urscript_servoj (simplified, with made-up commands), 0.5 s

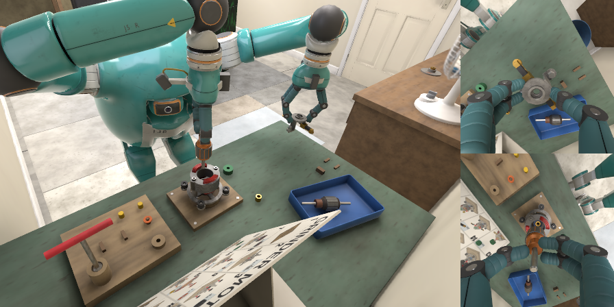R joints 143 54 -74 95 115 -103 -79, 471 -57 205, 2 -2 -100, -91 41 -2, 12, tips 0 -19 130, 12 10 131, -12 11 131. L joints 132 86 -73 111 -67 101 113, 462 248 158, 0 -1 -100, 57 82 -1, 35, tips 0 26 145, 12 -25 146, -12 -27 147. Torso joints 316. Base. Camera 854 -263 526, -62 45 -65, 54 84 7
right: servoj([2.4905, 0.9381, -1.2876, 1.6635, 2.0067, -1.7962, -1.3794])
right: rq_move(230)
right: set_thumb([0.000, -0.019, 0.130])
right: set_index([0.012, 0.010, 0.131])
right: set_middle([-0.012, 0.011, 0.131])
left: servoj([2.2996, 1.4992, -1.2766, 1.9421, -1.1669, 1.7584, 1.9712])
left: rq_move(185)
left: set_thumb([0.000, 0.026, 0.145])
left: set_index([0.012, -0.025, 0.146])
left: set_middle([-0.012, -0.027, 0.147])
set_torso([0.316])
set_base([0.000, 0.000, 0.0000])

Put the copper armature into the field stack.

right: servoj([2.4610, 0.9465, -1.2785, 1.6896, 1.9977, -1.7639, -1.3779])
right: rq_move(255)
right: set_thumb([0.000, -0.009, 0.125])
right: set_index([0.012, 0.002, 0.126])
right: set_middle([-0.012, 0.003, 0.127])
left: servoj([2.3003, 1.4982, -1.2763, 1.9416, -1.1665, 1.7589, 1.9720])
left: rq_move(214)
left: set_thumb([0.000, 0.014, 0.142])
left: set_index([0.012, -0.018, 0.144])
left: set_middle([-0.012, -0.018, 0.145])
